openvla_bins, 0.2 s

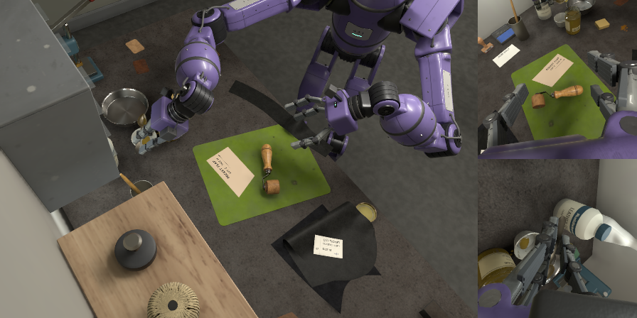R -281 -57 1209, -70 40 59, -71 -33 -62, 11. L 157 -86 1168, -83 27 48, 3 -86 52, 100. Camera 1148, 8 -52 -85

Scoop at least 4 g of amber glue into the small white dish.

134 121 123 120 141 104 0 128 128 128 128 128 128 199
